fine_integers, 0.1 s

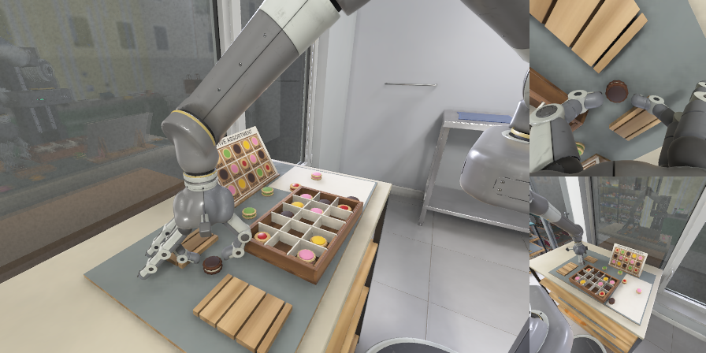R 505 452 36, 0 0 -100, 58 81 0, 43, tips 0 -35 158, 30 125 157, 0 32 160, -30 125 157. Base. Camera 123 677 414, 64 -65 -41, -72 -69 -1
50496,45163,3567,9570,29887,-24,4309,0,-3461,15818,3034,12495,15681,0,3178,16030,-3034,12451,15683,0,0,0

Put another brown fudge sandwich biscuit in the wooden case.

50503,45190,2845,9565,29884,1,4278,0,-3414,15831,3034,12419,15668,0,3188,16023,-3034,12435,15701,14,1,-5
